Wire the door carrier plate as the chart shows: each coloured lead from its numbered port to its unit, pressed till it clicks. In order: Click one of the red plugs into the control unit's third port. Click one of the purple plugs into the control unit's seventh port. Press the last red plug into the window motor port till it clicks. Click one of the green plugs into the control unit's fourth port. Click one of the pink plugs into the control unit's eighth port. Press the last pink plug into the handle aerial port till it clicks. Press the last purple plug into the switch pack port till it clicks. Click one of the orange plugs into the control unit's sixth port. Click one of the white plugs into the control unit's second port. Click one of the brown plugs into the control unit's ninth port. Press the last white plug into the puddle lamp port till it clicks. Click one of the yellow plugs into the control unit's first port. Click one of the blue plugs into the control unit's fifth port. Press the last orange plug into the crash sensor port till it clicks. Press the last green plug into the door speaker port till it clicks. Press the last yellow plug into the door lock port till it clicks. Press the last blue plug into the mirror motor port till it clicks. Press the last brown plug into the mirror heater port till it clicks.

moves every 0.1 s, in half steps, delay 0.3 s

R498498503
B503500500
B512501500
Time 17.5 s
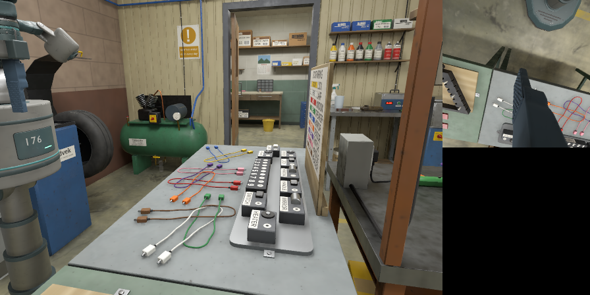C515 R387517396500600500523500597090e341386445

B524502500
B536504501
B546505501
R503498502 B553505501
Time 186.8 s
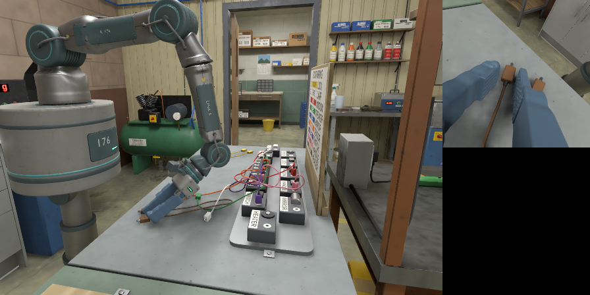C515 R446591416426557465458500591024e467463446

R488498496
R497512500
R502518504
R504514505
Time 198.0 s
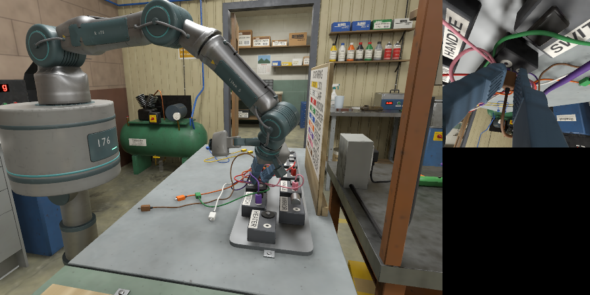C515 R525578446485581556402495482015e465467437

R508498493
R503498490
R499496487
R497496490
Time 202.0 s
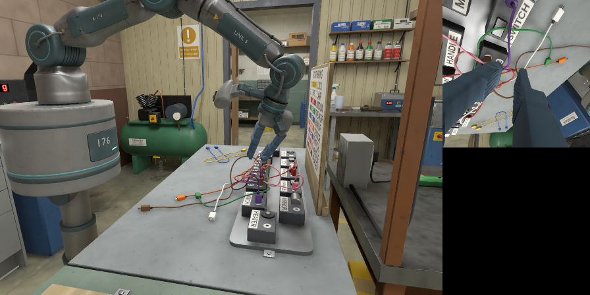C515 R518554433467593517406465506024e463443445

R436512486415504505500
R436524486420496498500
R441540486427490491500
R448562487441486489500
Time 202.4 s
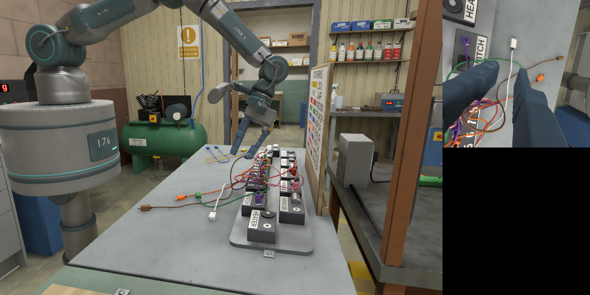C515 R505554430457584467412469535026e463436460

R454580489454484489500
R461588486467484491500
R467582484479486492500
R476564485489490495500
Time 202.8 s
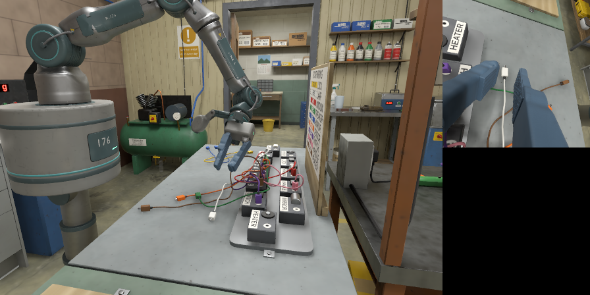C515 R495566427467564431408492537026e467444472

R485542487
R491522491
R495508494501500498500
hold
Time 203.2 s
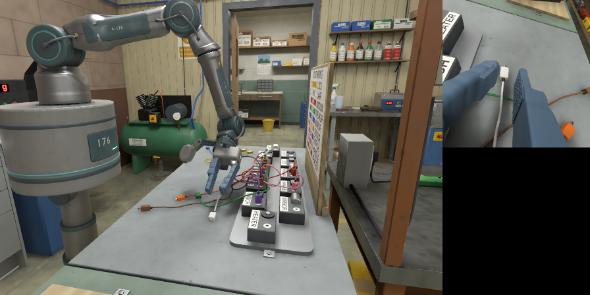C515 R490580424474557422405499531026e470457474

R497496500500500500500
hold
hold
R498498499
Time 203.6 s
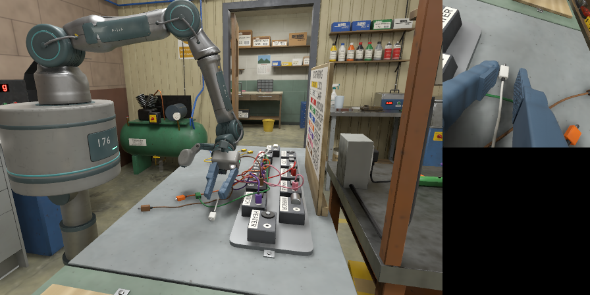C515 R490582423474557422405500531026e470457474

hold
R498498496
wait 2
R498498499
hold
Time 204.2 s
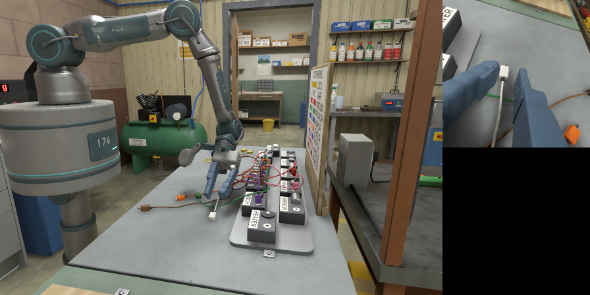C515 R490582423474557422405500531026e470457474

R498500496
R499508487500492500500
R499518477501486498500
R498524469501482498500
R499526467501482498500
R496522475500488500500
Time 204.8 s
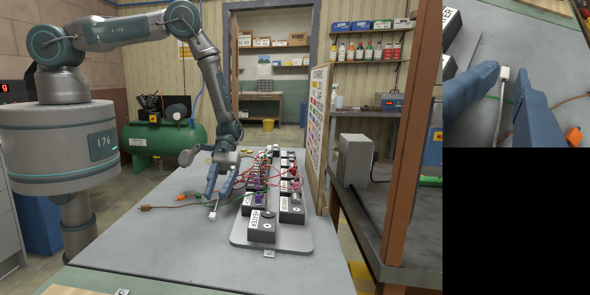C515 R490583421477557421404500528026e470459473

R495518484
R494512491
R495510494
R496506495
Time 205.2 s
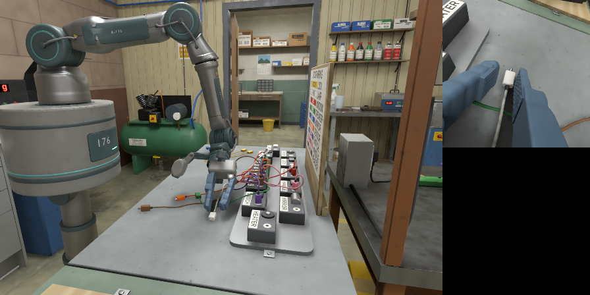C515 R490589416485557419402500518026e471462469

R497504498
R498502499
hold
hold
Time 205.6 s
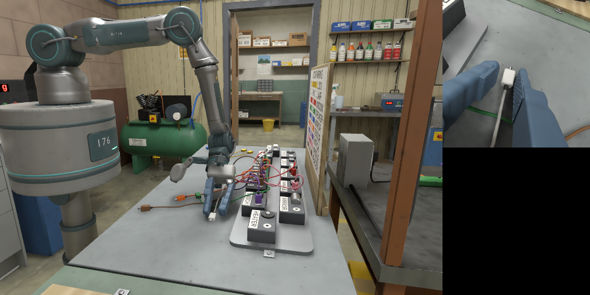C515 R490591414485557419402500518026e471464468

R498500496
R496498495
R498500493
hold
hold
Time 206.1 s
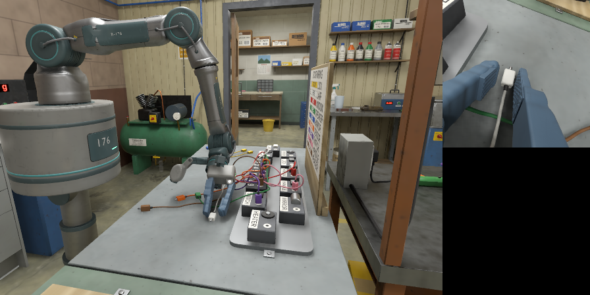C515 R490591414485557419402500518026e471464468

R497500498500500500474
hold
hold
hold
hold
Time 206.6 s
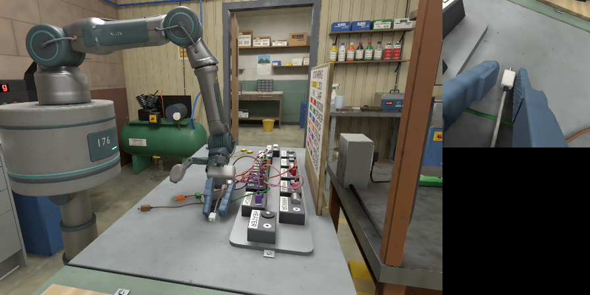C515 R490591414485557420402500518018e471464468

hold
R497490500
R498478506500500497500
R501462523501498496500
R500456544502498494500
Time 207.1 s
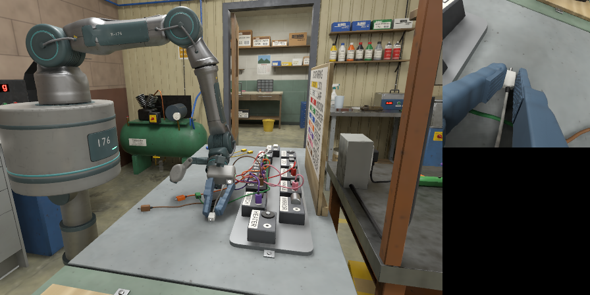C515 R490591414485557420402500518015e471463468

R503460571503498490500
R506470594505498486500
R507478606507498483500
R506480614509498481500
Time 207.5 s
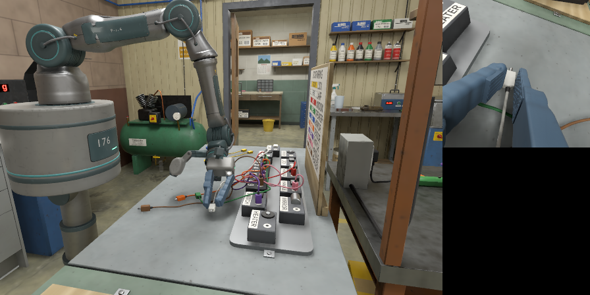C515 R490584420489559420401503517015e469454475

R505482615510500480500
R505482615510500480500
R506484614511500478500
R508484615514500478500
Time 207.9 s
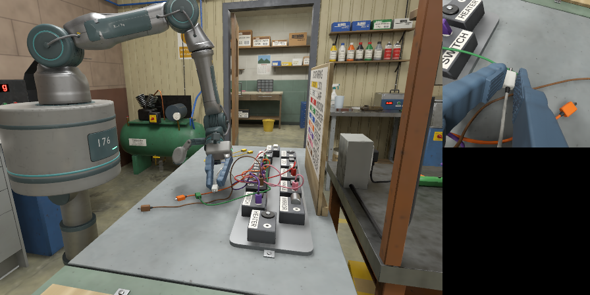C515 R492579443498563423402516515015e466447492

R508484615514500478500
R508482615516500477500
R508482615518502476500
R507482616519504477500
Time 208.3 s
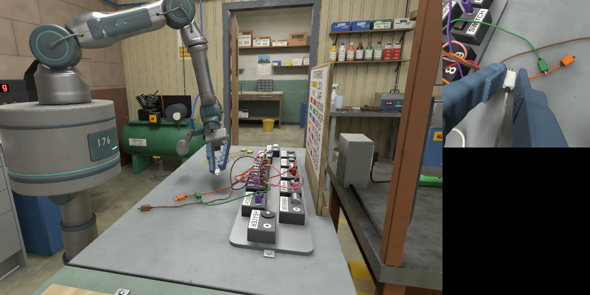C515 R494576468509569428406530517015e459441507

R507484616519506477500
R510482616522506476500
R519482610526512474500
R536482603531520471500
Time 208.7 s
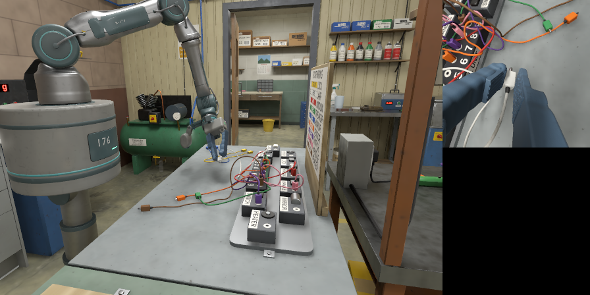C515 R496573493520574436413543523015e451437519

R560484594539532467500
R585484584544544463500
R602482577549552459500
R613482572552554459500
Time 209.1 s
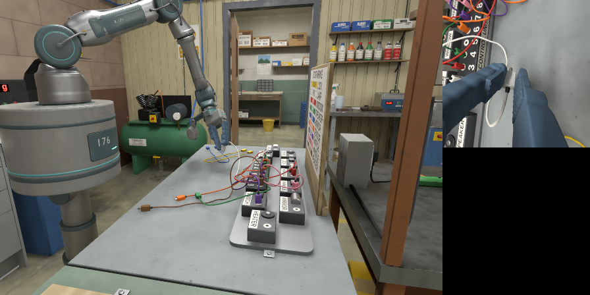C515 R501570516528580448427553542015e446434525

R617482570554552460500
R615486569553550464500
R614490568552548466500
R612494567550544469500
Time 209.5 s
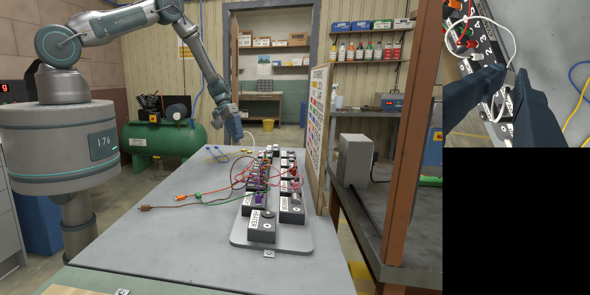C515 R523567533535587465466547581015e450438523

R606500562546536471500
R593508556542530473500
R571518545533522479500
R548528533521514485500
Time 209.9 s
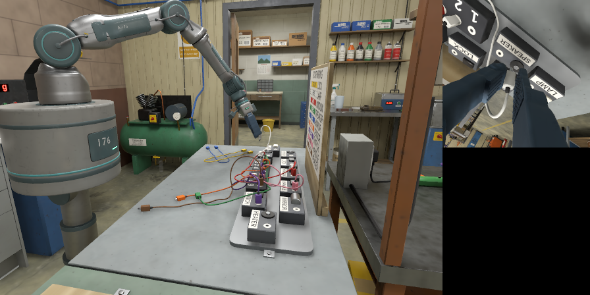C515 R547566548545587483505517598015e455450522

R524528518510508493500
R510522507
R503510500
hold
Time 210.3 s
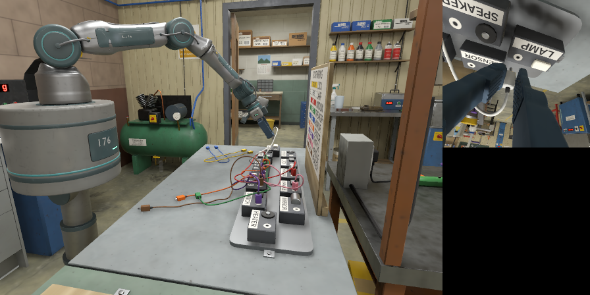C515 R561571557554584492520496598015e457464523

hold
R495496496
hold
R497498498
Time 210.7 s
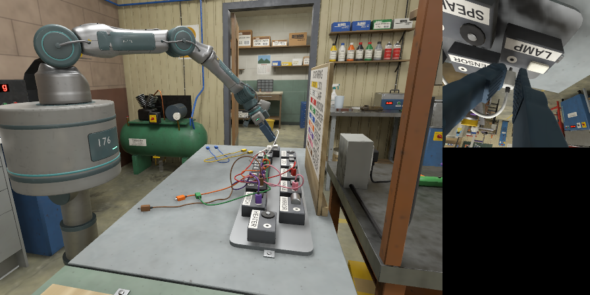C515 R562573558554584493521495598015e457466523

R500504497
R501512496501498498500
R499516494
R498516496
R497516498
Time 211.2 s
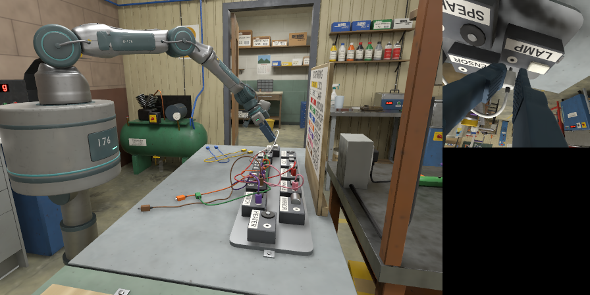C515 R562574558554584493521495598015e458468523

R496516499
R497516498
R495518496
R496522495500500500500
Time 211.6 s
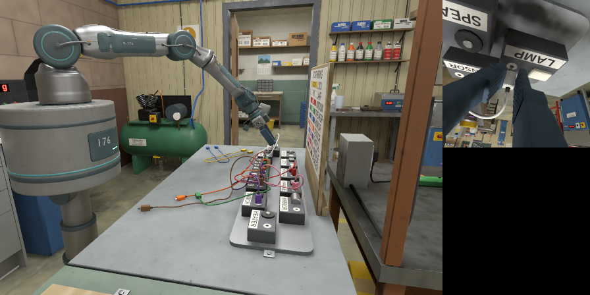C515 R562578557555583494520494598015e458471523

R496526495
hold
hold
R494504495
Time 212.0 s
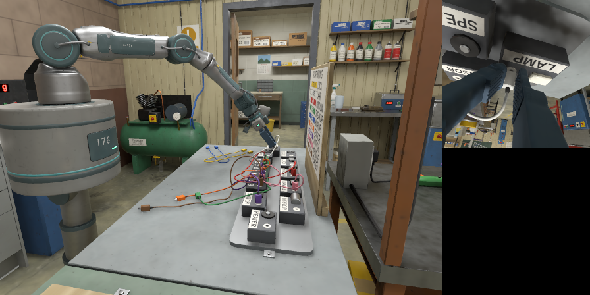C515 R562580557556583493520494598015e458474523

R492494497
R492492497
hold
hold
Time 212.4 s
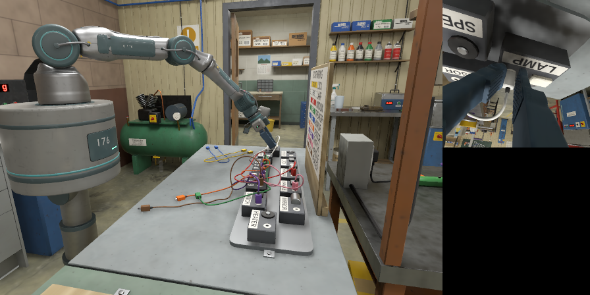C515 R563581557556583493520494598015e458474523

R495492496500500500510
R495492496500502500506
hold
hold
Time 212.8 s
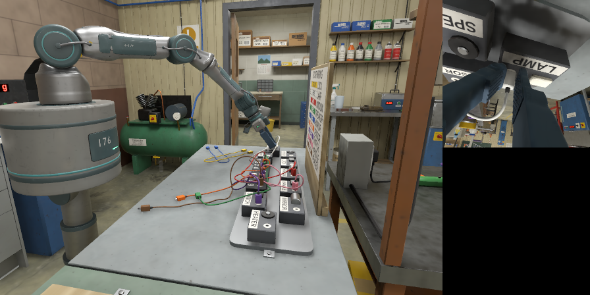C515 R563581557555583494520494598015e458473523

hold
R495494496
R494492498
R490486497
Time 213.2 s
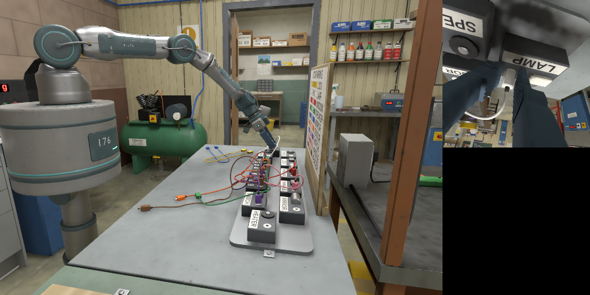C515 R562580557555583493521494598022e458473523

R481472499
R472454502
R462434507510508500500
R457418508523518502500
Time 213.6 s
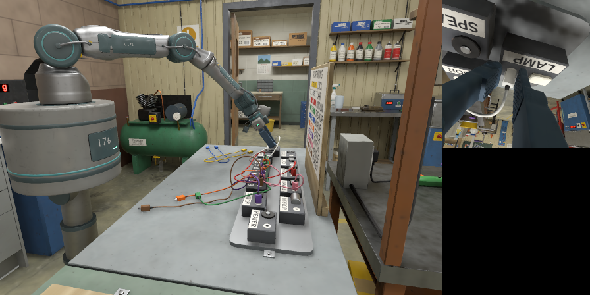C515 R561578557555583493521494598022e457469523

R454412509541530505500
R453418510557544507500
R453436510567556509503
R455460511571562515500
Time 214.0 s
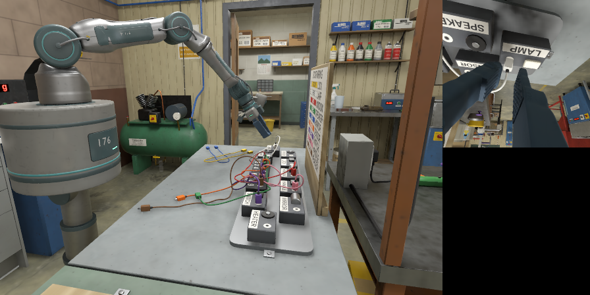C515 R553563560554584501532479592022e454448522

R455480514575562515504
R457494515578560515500
R456504513573562516500
R453510510562564520500
